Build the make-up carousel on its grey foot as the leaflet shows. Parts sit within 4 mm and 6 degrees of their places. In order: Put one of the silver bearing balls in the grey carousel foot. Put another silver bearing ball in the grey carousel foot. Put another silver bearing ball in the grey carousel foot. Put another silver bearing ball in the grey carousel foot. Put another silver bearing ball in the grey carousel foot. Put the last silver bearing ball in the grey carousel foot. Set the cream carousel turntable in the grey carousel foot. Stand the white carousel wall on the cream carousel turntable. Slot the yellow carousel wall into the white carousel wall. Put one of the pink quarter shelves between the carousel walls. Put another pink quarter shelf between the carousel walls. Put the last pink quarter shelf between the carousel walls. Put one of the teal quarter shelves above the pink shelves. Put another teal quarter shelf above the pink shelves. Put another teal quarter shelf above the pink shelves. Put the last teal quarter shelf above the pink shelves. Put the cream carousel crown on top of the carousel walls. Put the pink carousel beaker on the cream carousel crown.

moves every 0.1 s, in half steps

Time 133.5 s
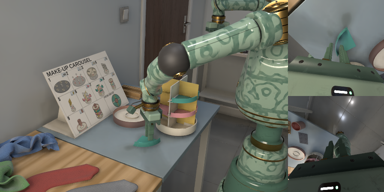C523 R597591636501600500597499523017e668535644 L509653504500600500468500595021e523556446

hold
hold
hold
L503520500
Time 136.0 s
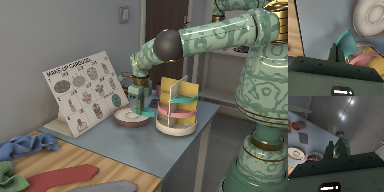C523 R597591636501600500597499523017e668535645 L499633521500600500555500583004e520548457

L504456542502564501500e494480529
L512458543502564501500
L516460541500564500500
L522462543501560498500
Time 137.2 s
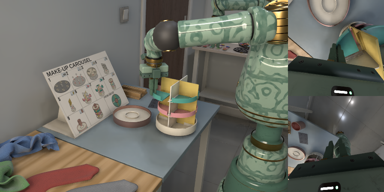C523 R597591636501600500597499523017e668535645 L513621538501600501596499527004e519544468

L512500502
L522500505499500502500
L523502506
L519500505
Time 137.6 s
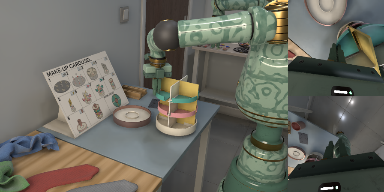C523 R597591636501600500597499523017e668535644 L517621539500600501596500527004e519543469

L516502503
L513502503
L516502503
L516500503
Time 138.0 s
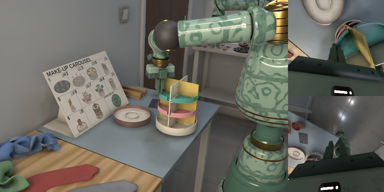C523 R597591636501600500597499523017e668535644 L520621539500600501596500527004e520544470

hold
hold
hold
L502498501500500500514
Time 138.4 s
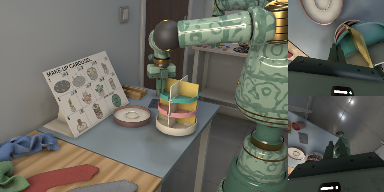C523 R597591636501600500597499523017e668535644 L520621540500600501596500527006e520544470

hold
hold
hold
L498488499
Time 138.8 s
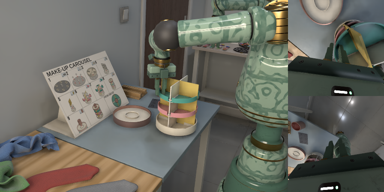C523 R597591636501600500597499523017e668535644 L521621540500600501596500527018e520544470

L497464497e495472496
L481452492e493464492
L453458485
L441456483
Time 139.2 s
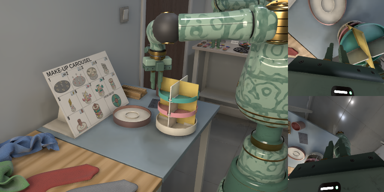C523 R597591636501600500597499523017e668535644 L514612538500600501596500527018e518538468

L456436488
L475410493
L491394498
L500386500
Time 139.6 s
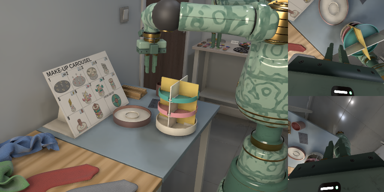C523 R597591636501600500597499523017e668535644 L509592537500600501596500526018e518528465

L501386498
Re500500500 L501400498e508434499
L500422500
L500450500
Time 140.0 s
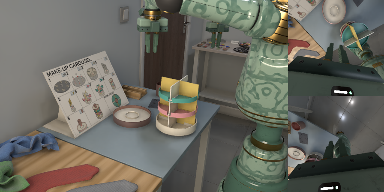C523 R597591636501600500597499523017e668535644 L509573537500600501596500526018e519515464

L502478501
hold
hold
hold
R500502500 L501504498
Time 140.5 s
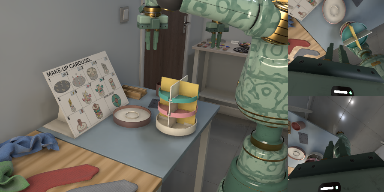C523 R597591636501600500597499523017e668535644 L509572537500600501596500526018e520514464

R500512500e499514502 L500514500e494528501
R500526500e497526500 L500526500e490548500
R500536500e499538502 L498538499e488562498
R500544500e499542502 L498544499e487566500
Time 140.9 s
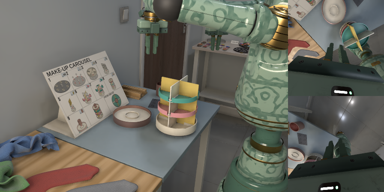C523 R597596636501600500597499523017e668540645 L509577537500600501596500526018e518522464

R501556498e497546503 L500558500e486572501
R500556500e497544503 L500556500e487568503
R500550500498500499500e497542503 L500552500498500499500e489562501
R501542498e499538502 L501542498e489552501
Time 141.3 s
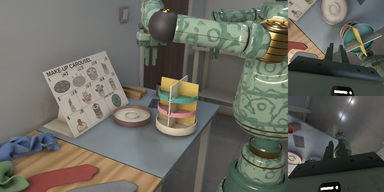C523 R597608636502600500597498523017e667550645 L509589537501600500596499527018e515537464

R501542498e499536502 L500542500e489550501
R501542498e499534502 L500542500e488550498
R500542500e499532502 L501542498e488550498
R500540500e499530502 L501538498e488546498
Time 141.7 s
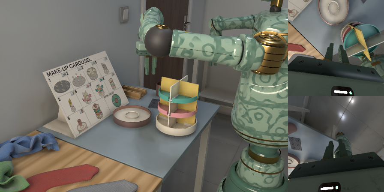C523 R597617636502600499597498523017e667557646 L509598537501600500596499527018e513548464

R503540500e499528502 L503540500e487546500
R503538500e500526500 L502540501e487546500
R500538500e499524502 L500538500e487546500
R500538500e499522502 L501536498e487544500
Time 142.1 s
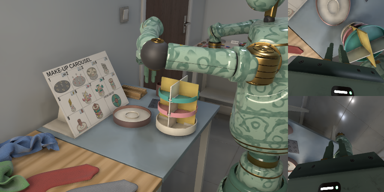C523 R597626636502600500597498523017e667563646 L509607537501600500596499527018e510558464

R501534498e500518500 L501532498e487542500
R501520498e501510498 L503520500502500501500e488532498
R501508498502500501500 Le494516498
hold
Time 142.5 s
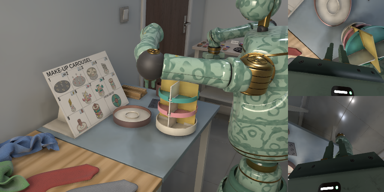C523 R597631636502600500597498523017e667566646 L509612537500600501596500527018e508565464

L501498498
hold
R500502500
L500502500500498500504
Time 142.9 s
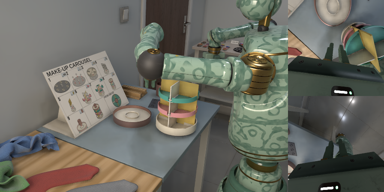C523 R597631636501600500597499523017e667565646 L509612537500600501596500527018e508565464

L494516501500486500500
L483534502500470500500
L472554506499454502500
L465566508499442502500
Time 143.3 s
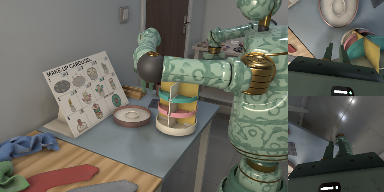C523 R597631636501600500597499523017e667565646 L506619537500600500589500546022e508568465

L464570507500438500500
L462570505502438501500
L462570508500438503500
L462572508500436503500
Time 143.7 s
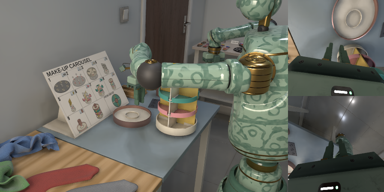C523 R597631636501600500597499523017e667565646 L497634539500600500559500581022e508575468

L462570508502436501500
L464568507502440501500
L469556506500450500500
L478542505500462500500
